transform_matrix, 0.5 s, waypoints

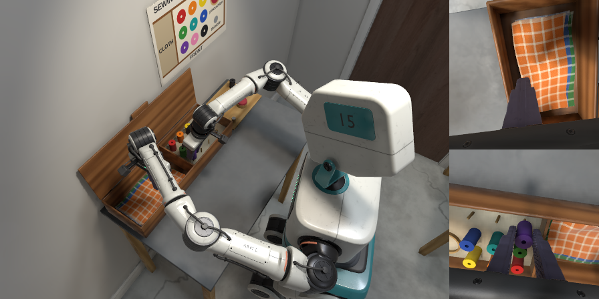R 542 -95 96, 25 -6 -97, 24 97 0, 28. L 591 95 131, 0 0 -100, 97 -24 0, 0. Base. Camera 200 529 1107, 19 -55 -81, -94 -34 1
right matrix: -0.939 0.236 0.252 0.542 0.228 0.972 -0.060 -0.095 -0.259 0.001 -0.966 0.096; gripper: 0.028
left matrix: 0.236 0.972 -0.002 0.591 0.972 -0.236 0.000 0.095 -0.001 -0.002 -1.000 0.131; gripper: 0.000
base: 0.000 0.000 0.000

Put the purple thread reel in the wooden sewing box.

right matrix: -0.939 0.236 0.250 0.542 0.228 0.972 -0.060 -0.096 -0.257 0.001 -0.966 0.090; gripper: 0.025
